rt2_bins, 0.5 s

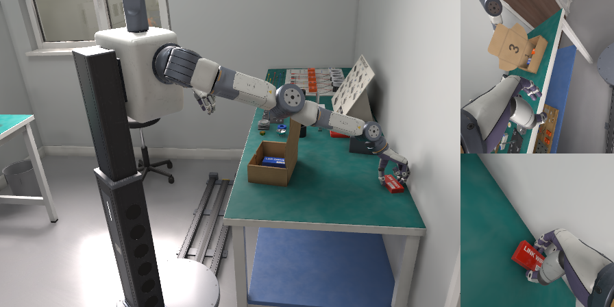R 658 -609 18, -12 -17 -98, 83 -55 -1, 44, tips 15 13 124, 24 71 126, 7 71 125, -10 40 66, -21 39 60. L 410 175 167, 25 0 -97, 1 100 0, 36, tips 15 -21 125, 24 -72 126, 6 -73 126, -10 -40 67, -22 -39 60. Base. Camera -537 -1214 764, 55 71 -44, 78 -63 -6

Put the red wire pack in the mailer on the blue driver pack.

0 128 128 128 128 128 128 188 129 140 127 127 125 127 128 120 126 128 128 125 128 128 125 128 128 128 128 128 128 158 128 128 128 128 128 128 128 128 128 128 128 128 128 128 128 128 128 128
